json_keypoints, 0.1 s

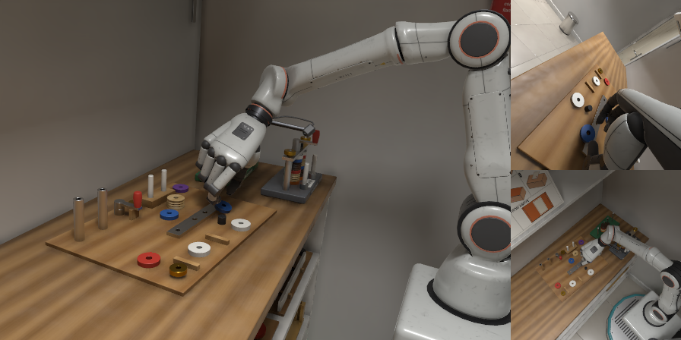R 608 119 898, 32 -1 -95, -2 100 -2, 25, tips 23 34 155, 23 99 156, 9 62 105, -14 57 94, -30 55 85. Base. Camera 168 930 1276, 39 -87 -31, -90 -43 9
{"arm": {"points": [570.2, 120.4, 1012.1, 608.4, 96.2, 898.7, 607.7, 141.1, 897.8], "thumb": [23.2, 34.3, 154.9], "index": [23.5, 99.0, 156.5], "middle": [9.2, 62.0, 105.0], "ring": [-14.3, 57.3, 93.9], "little": [-30.5, 55.2, 84.7]}, "base": [0.0, 0.0, 0.000]}

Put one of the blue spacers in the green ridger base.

{"arm": {"points": [569.7, 120.2, 1003.3, 607.8, 96.2, 889.9, 607.2, 140.7, 889.0], "thumb": [23.2, 34.2, 154.9], "index": [23.6, 99.3, 156.8], "middle": [9.1, 61.9, 105.1], "ring": [-14.1, 56.7, 93.4], "little": [-30.0, 55.4, 84.9]}, "base": [0.0, 0.1, 0.000]}
